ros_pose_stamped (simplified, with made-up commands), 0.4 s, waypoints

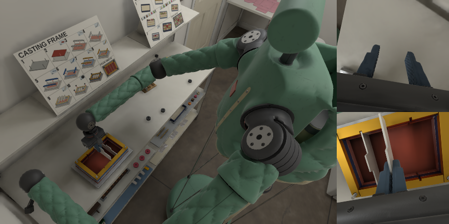R 718 72 928, -23 11 -97, 43 90 0, 2. L 845 362 935, -1 0 -100, 98 -19 -1, 46. Base. Camera 389 625 2027, 1 -63 -78, -98 -15 12
right_pose: {position: {x: 0.7182, y: 0.0717, z: 0.9281}, orientation: {x: -0.220, y: -0.967, z: -0.026, w: 0.125}}
right_gripper: {position: 0.0022}
left_pose: {position: {x: 0.8446, y: 0.3624, z: 0.9349}, orientation: {x: -0.770, y: -0.638, z: 0.002, w: 0.002}}
left_gripper: {position: 0.0457}
base: {forward: 0.0000, left: 0.0000, turn_left: 0.000}

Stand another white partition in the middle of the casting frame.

right_pose: {position: {x: 0.7185, y: 0.0712, z: 0.9209}, orientation: {x: -0.220, y: -0.967, z: -0.028, w: 0.123}}
right_gripper: {position: 0.0002}
left_pose: {position: {x: 0.8442, y: 0.3614, z: 0.9356}, orientation: {x: -0.772, y: -0.636, z: 0.000, w: 0.004}}
base: {forward: 0.0002, left: 0.0006, turn_left: 0.001}
